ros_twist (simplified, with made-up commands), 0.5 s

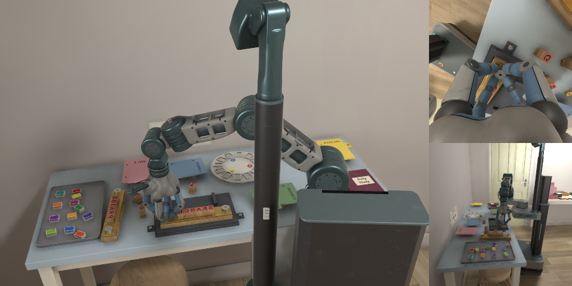R 235 466 54, 0 0 -100, 100 -5 0, 18, tips 0 -19 156, 18 0 156, 0 18 156, -19 0 156. Base. Camera -758 192 920, 85 9 -52, 8 -100 -4

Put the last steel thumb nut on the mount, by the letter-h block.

twist: {linear: {x: 0.001, y: -0.001, z: 0.000}, angular: {x: -0.01, y: 0.00, z: -1.61}}
gripper: {position: 0.003}
thumb: {thumb_x: 0.000, thumb_y: 0.000, thumb_z: 0.000}
index: {index_x: 0.001, index_y: 0.000, index_z: 0.002}
middle: {middle_x: 0.000, middle_y: 0.000, middle_z: 0.000}
ring: {ring_x: 0.001, ring_y: 0.000, ring_z: 0.000}
cmd_vel: {linear: {x: 0.000, y: 0.000}, angular: {z: 0.000}}
